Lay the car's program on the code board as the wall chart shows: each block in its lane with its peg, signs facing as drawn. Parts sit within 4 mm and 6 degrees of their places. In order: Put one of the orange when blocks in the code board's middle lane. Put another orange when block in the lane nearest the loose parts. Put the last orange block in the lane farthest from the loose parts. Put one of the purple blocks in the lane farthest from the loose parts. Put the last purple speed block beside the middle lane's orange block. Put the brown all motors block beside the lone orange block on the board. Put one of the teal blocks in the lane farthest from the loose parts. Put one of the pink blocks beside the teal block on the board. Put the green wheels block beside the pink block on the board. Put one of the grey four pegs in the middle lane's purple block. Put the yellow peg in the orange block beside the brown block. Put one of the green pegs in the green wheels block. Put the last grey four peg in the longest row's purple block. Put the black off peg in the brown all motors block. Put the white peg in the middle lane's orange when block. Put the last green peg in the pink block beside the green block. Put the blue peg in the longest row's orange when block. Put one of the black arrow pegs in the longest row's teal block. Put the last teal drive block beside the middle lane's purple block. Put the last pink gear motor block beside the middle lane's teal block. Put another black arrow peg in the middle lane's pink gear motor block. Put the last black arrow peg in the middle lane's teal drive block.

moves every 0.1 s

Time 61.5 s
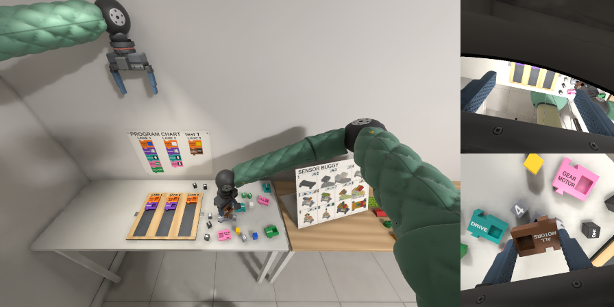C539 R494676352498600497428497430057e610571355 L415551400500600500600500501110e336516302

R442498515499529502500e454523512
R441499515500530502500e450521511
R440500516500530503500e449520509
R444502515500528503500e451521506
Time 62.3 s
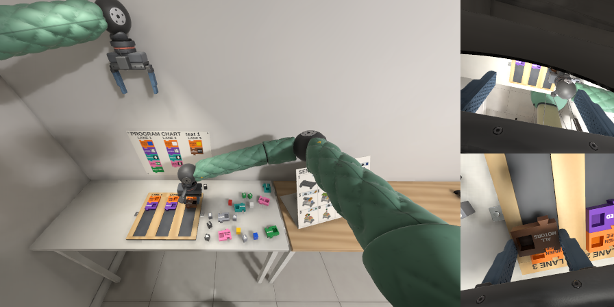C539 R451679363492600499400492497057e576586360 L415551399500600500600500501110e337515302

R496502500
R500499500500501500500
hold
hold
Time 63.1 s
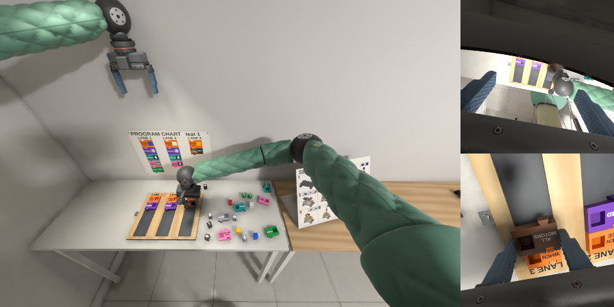C539 R449683364492600500400492500057e574588360 L415551399500600500600500501110e337515302

R500504500500500499500
R500503500500500498500
R500504500500500497500
R501505500500500497500
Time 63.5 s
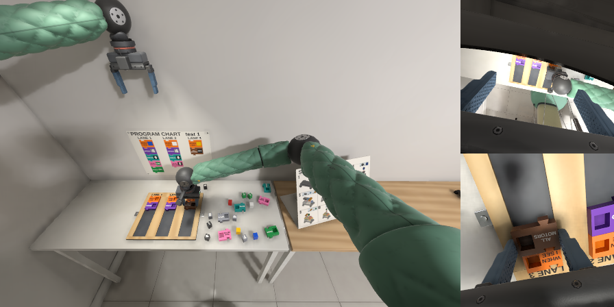C539 R449686364494600500400494500057e572589360 L415551399500600500600500501110e337515302

R501505500500500496500
R501504500501500495500
hold
hold
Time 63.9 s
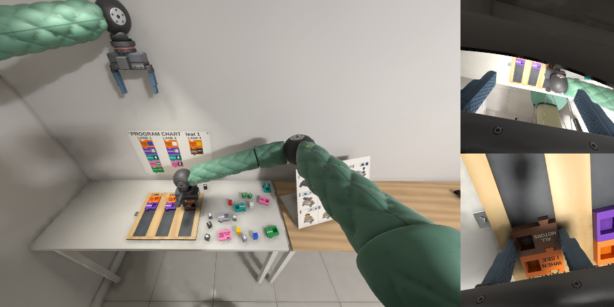C539 R449688364500600500400500500057e568589360 L415551399500600500600500501110e337515302

hold
R501499500500500500513
hold
hold
hold
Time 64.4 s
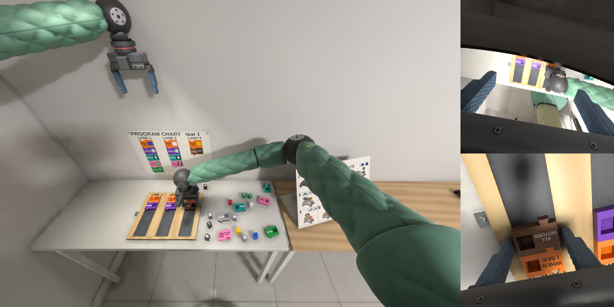C539 R449688365500600500400500500070e568589360 L415551400500600500600500501110e337515302

R500497498
R500492498
R501487498
R504482499
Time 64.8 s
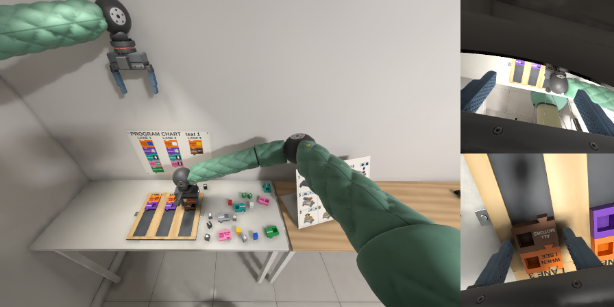C539 R449685364500600500400500500070e568588360 L415551399500600500600500501110e337515302

R509480499
R520482498
R533486497500499500500e527489500
R548491497
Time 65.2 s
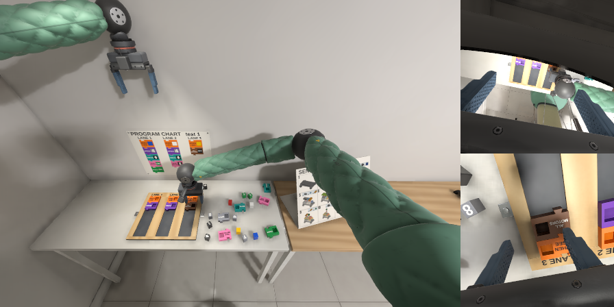C539 R457679364500600500400500499070e577583361 L415551399500600500600500501110e337515302

R561494497500498500500
R567498496500498500500
R567498496500498500500e557493487
R566499496500498500500e554490485
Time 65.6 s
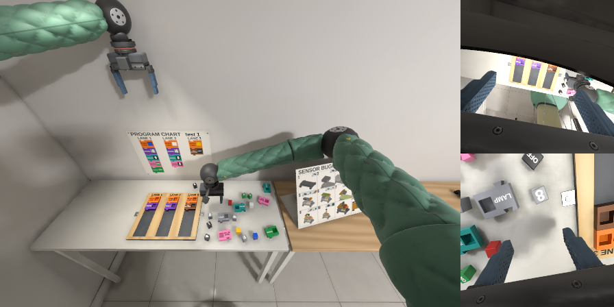C539 R483677363500600501400500496070e602578357 L415551399500600500600500501110e336515302

R565500496500498500500
R557501496
R550502496499498499500
R536502497
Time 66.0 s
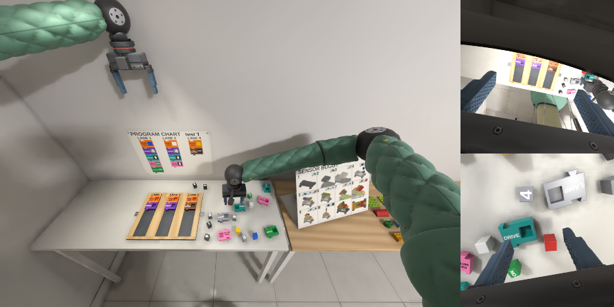C539 R508678362500600500400500494070e625575348 L415550399500600500600500501110e336515302

R524502499e515499492
R511501499e504498498
Re499499501
hold
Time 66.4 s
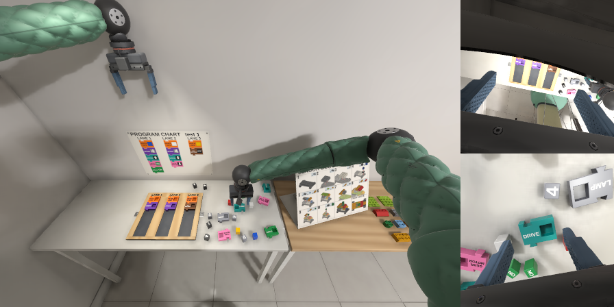C539 R514679362500600500400500493070e629574346 L414551400500600500600500501110e336516302

hold
R501509498
R501520498
R500522498
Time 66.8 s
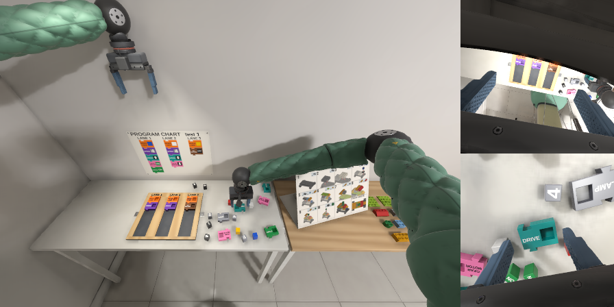C539 R515684362500600500400500493070e629577346 L415551400500600500600500501110e336516302

R500516500
R500511499
R500507499
hold
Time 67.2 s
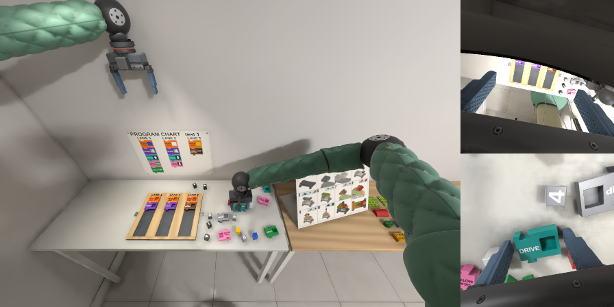C539 R514689362500600500400500493070e627581346 L415551399500600500600500501110e336516301

hold
hold
R501499499501500500460
R501499499501500500460
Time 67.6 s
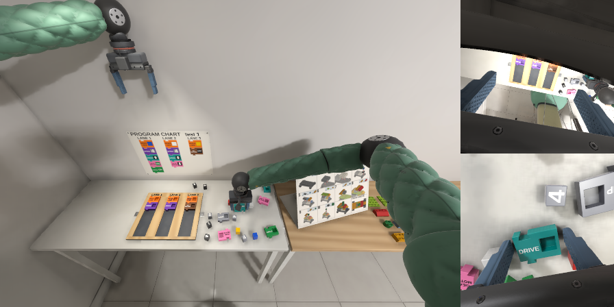C539 R514690362500600500400500493070e627581346 L415551399500600500600500501110e336516302

R501499499500500500460
R501499499500500500460
R501499499500500500490
R501499499500500501490
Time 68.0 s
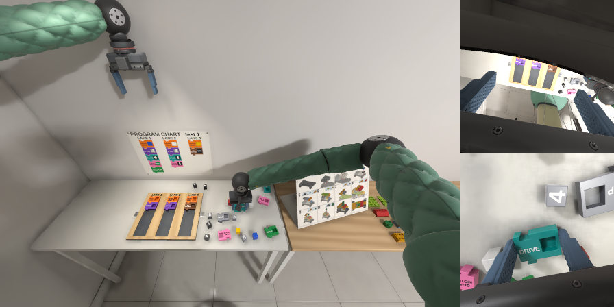C539 R514690362500600500400500493057e627581346 L415551400500600500600500501110e336516302

R501495499500500501490
R501488499
R499480499500499500500e496489504
R496475498500497500500
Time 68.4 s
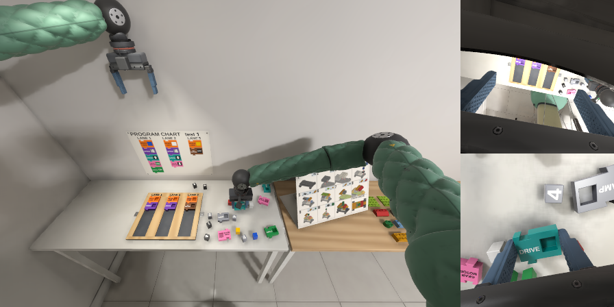C539 R514684362500600501400500492057e628578346 L415551399500600500600500501110e336516301

R488476498500491499500
R477480498500482499500
R463486497500471499500
R449491496500461499500e445492525
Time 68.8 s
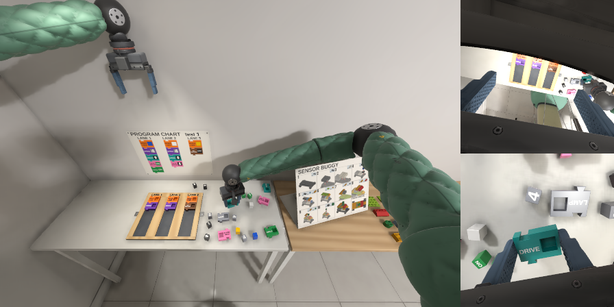C539 R501677361501600500409501459057e619573351 L414551400500600500600500501110e336516302

R440495496501455499500e435493526
R438498495501453499500e434496522
R438498495501453499500e433498518
R438497496502453500500e435497514
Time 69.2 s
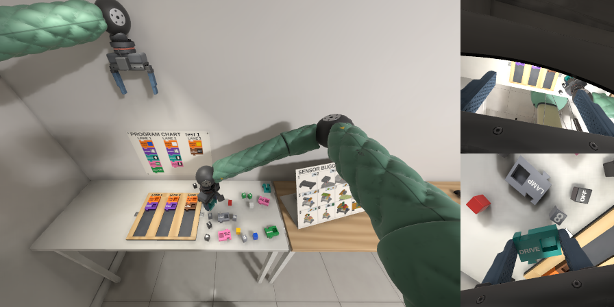C539 R475677359502600503456504410057e592569360 L415551399500600500600500501110e337515301

R439498496502453500500e437499510
R439498495501452500500e436499507
R437499495501452500500e436502503
R439498496502454501500e443502500
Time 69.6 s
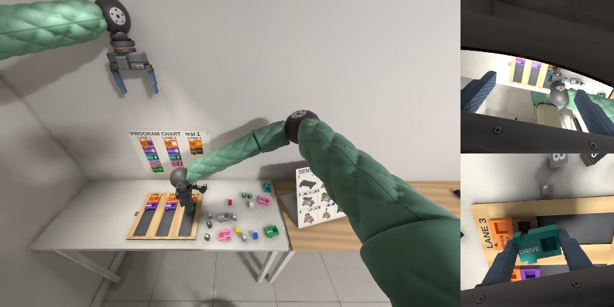C539 R448677358500600505526505403057e565568363 L415551399500600500600500501110e337516302

R438498496502453502500
R439500495501453501500
R438497495501453501500
R439499495501453502500
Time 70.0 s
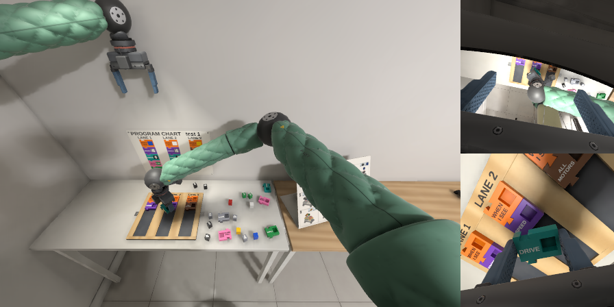C539 R421676356495600504582506443057e541568361 L416550399500600500600500501110e338515302

R442502495501456502500
R447504495501460502500
R460506496501468502500
R474507497501478501500
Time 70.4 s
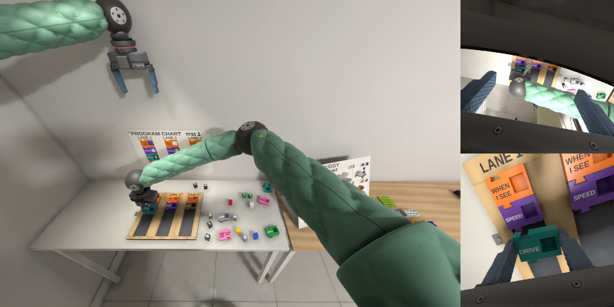C539 R400679354491600501599509493057e523574356 L416550399500600500600500501110e338515302

R487505498501488501500
hold
hold
hold
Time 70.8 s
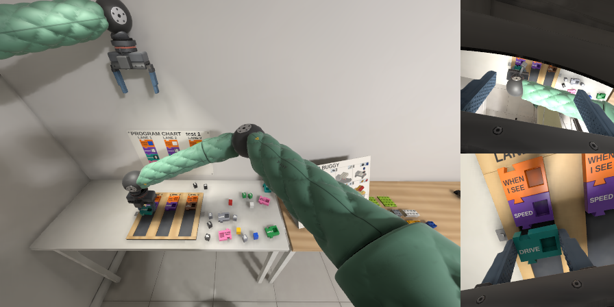C539 R398680354491600501600509500057e520576355 L416550399500600500600500501110e338515302

hold
R500504499499500500500
R500508499499500499500
R501508500
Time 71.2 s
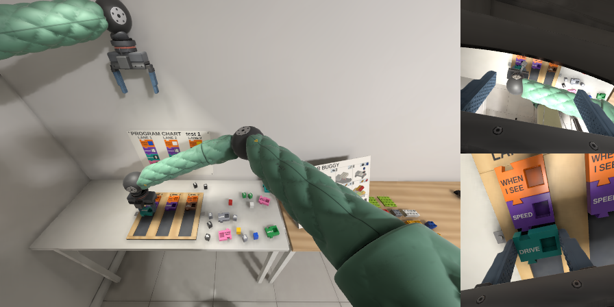C539 R398683354492600500600508500057e519577354 L416550399500600500600500501110e338515302

R501505500
R500503500500500499500
R499502500
R500504500500500498500
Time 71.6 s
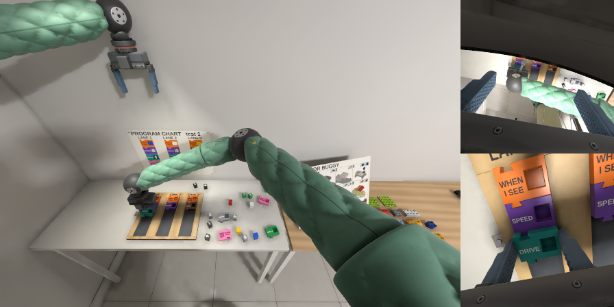C539 R397685354493600499600507500057e518579354 L416550399500600500600500501110e338515302

R502505500500500496500
R501505499501500495500
R500503499501500495500e486514491
R501501499
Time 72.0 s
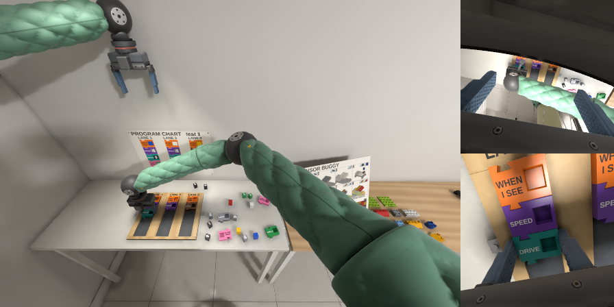C539 R397688354500600500600500500057e514581352 L416551400500600500600500501110e338515302

hold
hold
hold
R501499499500500500513
hold
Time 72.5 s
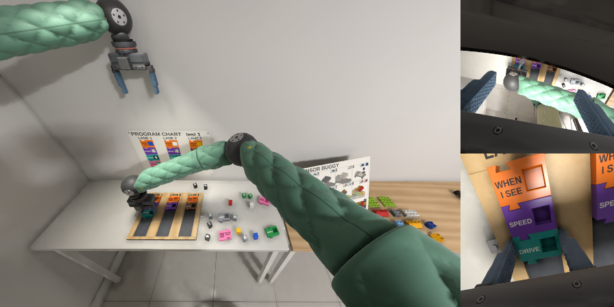C539 R397688354500600500600500500057e514582352 L416551399500600500600500501110e338515302

hold
hold
R500497499
R501492499
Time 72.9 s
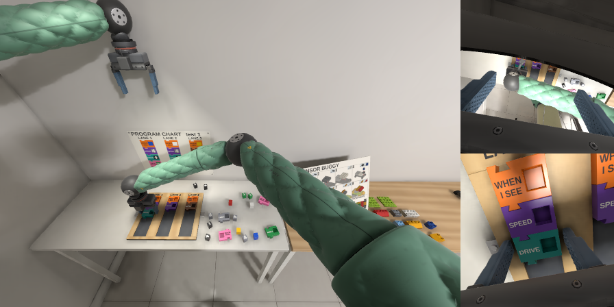C539 R397688354500600500600500500070e514582351 L416551399500600500600500501110e338515302

R501486499
R503482498
R508479497
R519481494
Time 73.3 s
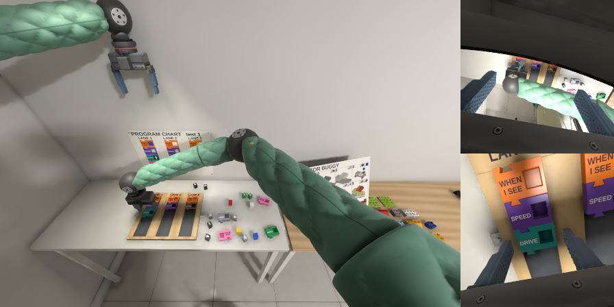C539 R399682354500600500600500501070e516578353 L416551399500600500600500501110e338515302

R531485491500499500500
R544491486500498500500
R556495483500497499500
R560497482500497499500
